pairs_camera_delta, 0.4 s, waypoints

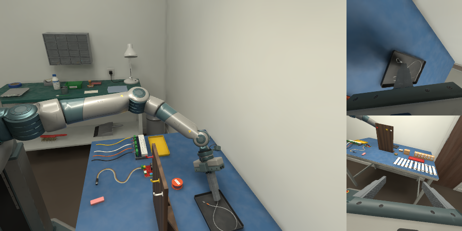R -563 479 177, 79 28 55, 42 41 -81, 128. L 186 351 858, 24 97 -9, 70 -23 -68, 0. Camera 723, 3 -89 -45

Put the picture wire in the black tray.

R: position x=+0 y=+0 z=+0 rotation rx=+0.0 ry=+0.0 rz=-0.1 | L: position x=+0 y=+3 z=-4
